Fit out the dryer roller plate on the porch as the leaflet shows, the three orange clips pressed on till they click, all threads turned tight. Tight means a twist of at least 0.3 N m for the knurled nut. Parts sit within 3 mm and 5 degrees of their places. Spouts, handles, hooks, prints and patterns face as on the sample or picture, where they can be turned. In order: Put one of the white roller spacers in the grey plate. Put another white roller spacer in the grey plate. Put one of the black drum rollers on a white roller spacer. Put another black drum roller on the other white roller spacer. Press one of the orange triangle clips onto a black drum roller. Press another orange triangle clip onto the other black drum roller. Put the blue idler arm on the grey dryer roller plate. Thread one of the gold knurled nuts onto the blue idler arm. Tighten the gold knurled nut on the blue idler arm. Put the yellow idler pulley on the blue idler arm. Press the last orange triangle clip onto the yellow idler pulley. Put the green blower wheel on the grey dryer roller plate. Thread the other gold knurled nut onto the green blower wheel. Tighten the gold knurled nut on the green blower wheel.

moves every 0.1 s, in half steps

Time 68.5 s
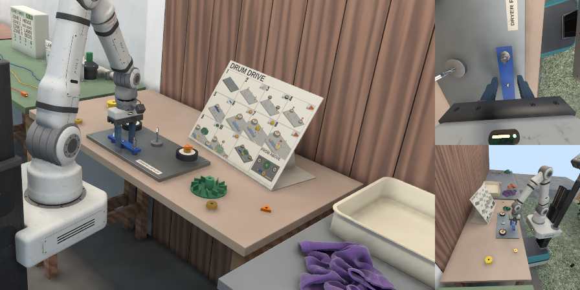C523 R439673635500600500430500428042e415543580

R467436530500486500500
R449450549500474500500
R436472564500464500500
R433490569500460500500
R431504570500460500500
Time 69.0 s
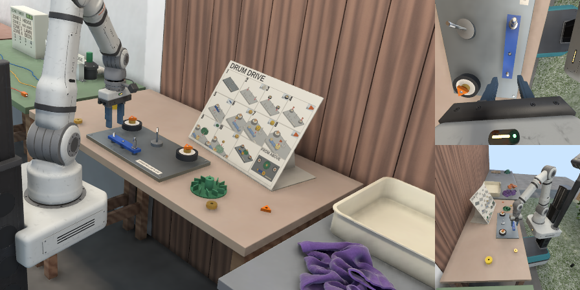C523 R426662647500600500449500414042e410543579

R431508570500460500500
R430508569500458500500
R430508569502458501500
R430508569500458503500
R430508569500460503500
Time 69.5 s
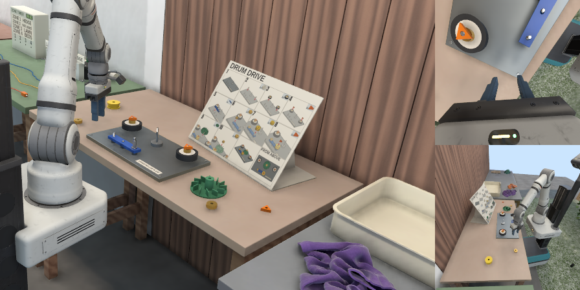C523 R409664665500600500482500402042e406547593

R430508569500460500500
R430510569500460500500
R431512568502458501500
R434514567502460501500
R444520555502470501500
